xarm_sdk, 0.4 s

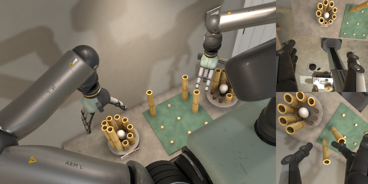R 543 -266 1073, 1 0 -100, -59 80 0, 48, tips 0 -33 145, 23 101 131, 0 32 147, -23 101 131. L 438 283 1293, 0 0 -100, 0 -100 0, 126, tips 0 76 145, 23 -74 147, 0 -74 147, -23 -74 147. Base. Camera -39 272 1953, 60 -17 -78, -44 -89 -15
right.set_servo_cartesian([542.7, -265.8, 1073.0, -180.0, 0.4, -143.5])
right.set_gripper_position(322)
right.move_thumb(0.0, -33.5, 144.8)
right.move_index(23.0, 100.6, 131.0)
right.move_middle(0.0, 32.0, 146.6)
right.move_ring(-23.0, 100.9, 130.8)
left.set_servo_cartesian([438.2, 283.1, 1293.5, -180.0, 0.2, 0.0])
left.set_gripper_position(850)
left.move_thumb(0.0, 75.7, 144.9)
left.move_index(23.0, -74.0, 146.6)
left.move_middle(0.0, -74.0, 146.6)
left.move_ring(-23.0, -74.0, 146.6)
base.move(0.0, 0.0, 0.0)

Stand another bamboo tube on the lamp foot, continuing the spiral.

right.set_servo_cartesian([526.2, -202.8, 1050.6, -180.3, 0.3, -140.8])
right.set_gripper_position(324)
right.move_thumb(0.0, -34.0, 144.9)
right.move_index(23.0, 102.9, 128.7)
right.move_middle(0.0, 32.2, 146.5)
right.move_ring(-23.0, 102.9, 128.8)
left.set_servo_cartesian([438.6, 283.3, 1293.2, -180.0, 0.1, 0.0])
